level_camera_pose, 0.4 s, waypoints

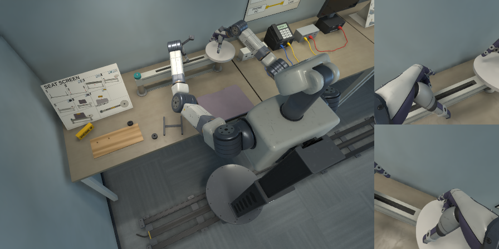R 182 951 1122, -31 94 -11, -38 -1 93, 70, tips 15 -12 123, 15 101 125, 6 43 74, -10 40 66, -22 39 59. L -10 953 1041, 38 91 17, 38 1 -92, 72, tips 15 12 123, 15 -106 124, 6 -44 74, -10 -41 66, -21 -39 60. Base. Camera 1962, 1 87 49, 100 -1 0
R546738531469594489462499593070t500500500i500500500m500500500r500500500l500500500 L498738510538591517538501408072t500500500i500500500m500500500r500500500l500500500 B500500500

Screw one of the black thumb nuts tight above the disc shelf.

R545738531469594489462499593070i500504498r500501500 L497738510538591517538501408072l500500499 B501620500
